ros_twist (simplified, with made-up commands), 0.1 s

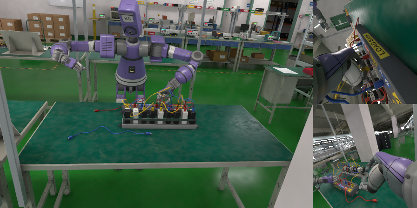R 411 -296 262, -2 84 -54, 95 19 26, 9, tips 17 30 107, 18 64 108, 7 43 74, -10 40 66. L 496 208 77, 95 6 -32, -5 100 3, 0, tips 18 -35 106, 19 -56 108, 6 -45 63, -11 -43 56. Base. Camera 1881 -49 692, -90 13 -40, 11 99 7

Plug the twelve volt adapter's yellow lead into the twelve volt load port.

right_twist: {linear: {x: 0.000, y: 0.000, z: 0.000}, angular: {x: 0.00, y: 0.00, z: 0.00}}
right_gripper: {position: 0.009}
right_thumb: {thumb_x: 0.000, thumb_y: 0.000, thumb_z: 0.000}
right_index: {index_x: 0.000, index_y: 0.000, index_z: 0.000}
right_middle: {middle_x: 0.000, middle_y: 0.000, middle_z: 0.000}
right_ring: {ring_x: 0.000, ring_y: 0.000, ring_z: 0.000}
left_twist: {linear: {x: 0.008, y: 0.000, z: -0.027}, angular: {x: 0.08, y: 0.00, z: 0.00}}
left_gripper: {position: 0.000}
left_thumb: {thumb_x: 0.000, thumb_y: 0.000, thumb_z: 0.000}
left_index: {index_x: 0.000, index_y: 0.000, index_z: 0.000}
left_middle: {middle_x: 0.000, middle_y: 0.000, middle_z: 0.000}
left_ring: {ring_x: 0.000, ring_y: 0.000, ring_z: 0.000}
cmd_vel: {linear: {x: 0.000, y: 0.000}, angular: {z: 0.00}}
